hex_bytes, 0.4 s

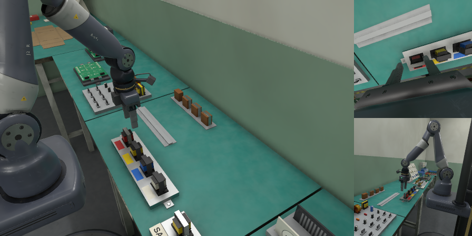R -181 520 737, 0 100 0, 49 0 -87, 58. Base. Camera 618, -3 58 82, 100 5 0

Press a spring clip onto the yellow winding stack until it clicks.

C6169B86D7E28087E475D800800800
